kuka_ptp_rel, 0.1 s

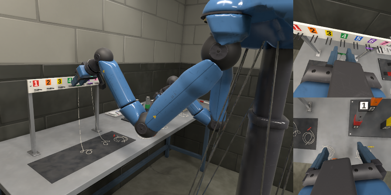R joints 2 -9 143 0 -102 0, 434 -229 127, 53 -2 -85, -3 -100 0, 94. L joints -5 33 113 9 -91 -6, 691 126 319, 79 -23 -57, -27 -96 0, 29. Torso joints 644. Base. Camera 71 854 469, 34 -91 -22, -93 -36 5

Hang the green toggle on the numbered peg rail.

L: PTP_REL {A1 -0.01, A2 0.15, A3 -0.13, A4 0.00, A5 -0.02, A6 0.01}
L: GRIP(23.0)
